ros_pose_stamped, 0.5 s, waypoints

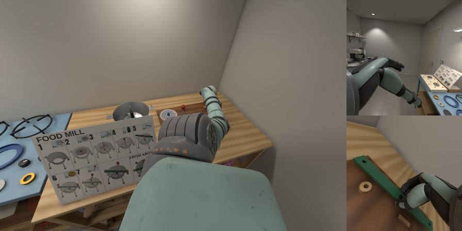R -173 -804 44, -1 -2 -100, -87 -49 2, 19, tips 13 22 104, 18 53 105, 3 54 105. L 388 248 586, 70 -47 -54, -67 -69 -27, 81, tips 13 10 103, 18 -89 104, 3 -89 105. Base. Head -80 43. Camera 20 -83 626, 10 -72 -69, -98 -17 3
right_pose: {position: {x: -0.1732, y: -0.8039, z: 0.0444}, orientation: {x: 0.862, y: -0.507, z: 0.002, w: 0.010}}
right_gripper: {position: 0.0193}
right_thumb: {thumb_x: 0.0130, thumb_y: 0.0218, thumb_z: 0.1045}
right_index: {index_x: 0.0180, index_y: 0.0534, index_z: 0.1050}
right_middle: {middle_x: 0.0032, middle_y: 0.0540, middle_z: 0.1047}
left_pose: {position: {x: 0.3877, y: 0.2483, z: 0.5861}, orientation: {x: 0.787, y: -0.391, z: 0.474, w: 0.061}}
left_gripper: {position: 0.0806}
left_thumb: {thumb_x: 0.0127, thumb_y: 0.0103, thumb_z: 0.1033}
left_index: {index_x: 0.0178, index_y: -0.0890, index_z: 0.1043}
left_middle: {middle_x: 0.0034, middle_y: -0.0895, middle_z: 0.1053}
base: {forward: 0.0000, left: 0.0000, turn_left: 0.000}
head: {pan: -1.397, tilt: 0.754}

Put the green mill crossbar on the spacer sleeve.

right_pose: {position: {x: -0.1603, y: -0.7976, z: 0.1774}, orientation: {x: 0.918, y: -0.396, z: 0.000, w: 0.007}}
right_gripper: {position: 0.0045}
right_thumb: {thumb_x: 0.0140, thumb_y: 0.0359, thumb_z: 0.1003}
right_index: {index_x: 0.0175, index_y: 0.0445, index_z: 0.1022}
right_middle: {middle_x: 0.0034, middle_y: 0.0493, middle_z: 0.1030}
left_pose: {position: {x: 0.3875, y: 0.2489, z: 0.5859}, orientation: {x: 0.787, y: -0.391, z: 0.473, w: 0.062}}
base: {forward: 0.0001, left: 0.0000, turn_left: 0.000}
